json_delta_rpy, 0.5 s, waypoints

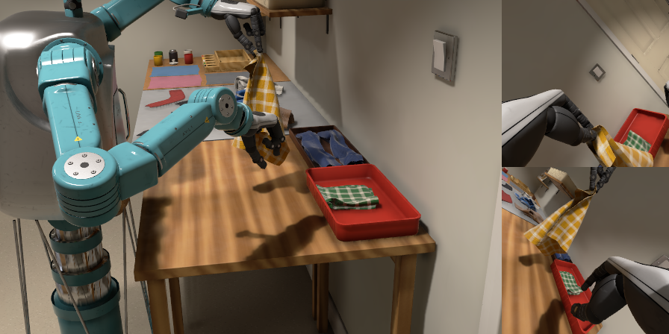R 447 -245 191, 28 19 -94, 77 53 34, 17, tips 15 25 124, 16 69 126, 6 44 74. L 473 -39 383, 38 -16 -91, -83 37 -41, 0, tips 14 -37 125, 17 -51 125, 7 -45 63. Base. Camera 193 -1321 603, 18 91 -37, 98 -21 -3

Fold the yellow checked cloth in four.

{"right": {"position": {"x": 0.0, "y": -0.1, "z": 0.1}, "thumb": {"thumb_x": 0.1, "thumb_y": -0.2, "thumb_z": 0.0}, "index": {"index_x": -0.1, "index_y": 0.2, "index_z": 0.0}, "middle": {"middle_x": 0.0, "middle_y": 0.1, "middle_z": -0.4}}, "left": {"position": {"x": 1.7, "y": 3.8, "z": 19.1}, "rotation": {"roll": -0.5, "pitch": -0.4, "yaw": 1.2}, "thumb": {"thumb_x": 1.9, "thumb_y": -16.8, "thumb_z": -5.8}, "index": {"index_x": 2.0, "index_y": 13.0, "index_z": -5.0}, "middle": {"middle_x": 0.0, "middle_y": 0.0, "middle_z": -0.1}}}
